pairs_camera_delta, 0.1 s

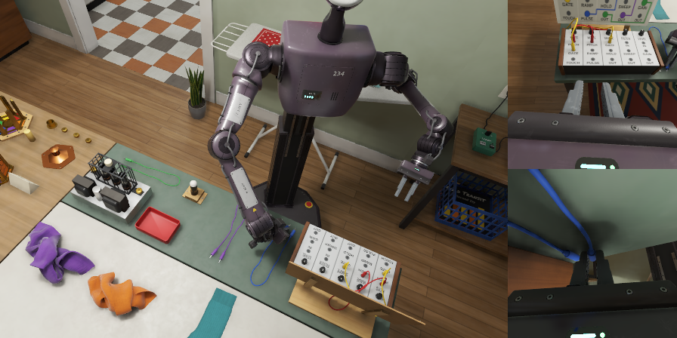R 125 239 1399, 51 10 86, -61 -66 44, 10. L 543 99 1267, -44 89 7, -86 -45 26, 27. Base. Camera 1277, 7 -59 -80

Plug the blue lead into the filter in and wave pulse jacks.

R: position x=+1 y=-13 z=-20 rotation rx=-0.2 ry=+0.4 rz=-0.2 grip=-10 | L: position x=-23 y=+4 z=-4 rotation rx=-0.1 ry=+0.6 rz=+0.8 grip=+7
